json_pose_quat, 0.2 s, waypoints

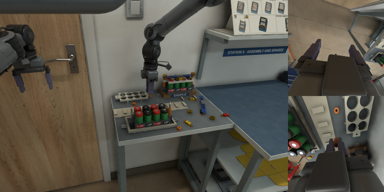R 420 -353 87, 1 0 -100, 100 -6 1, 16. L 418 146 174, 0 0 -100, 0 -100 0, 94. Base. Camera -325 -77 507, 83 -27 -49, -30 -95 2
{"right": {"position": [0.420, -0.353, 0.087], "rotation": [0.003, 0.730, 0.684, 0.002], "gripper": 0.016}, "left": {"position": [0.418, 0.146, 0.174], "rotation": [0.000, 1.000, 0.000, 0.000], "gripper": 0.094}, "base": [0.000, 0.000, 0.000]}

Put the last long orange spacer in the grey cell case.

{"right": {"position": [0.386, -0.321, 0.106], "rotation": [0.000, 0.729, 0.684, 0.001], "gripper": 0.000}}
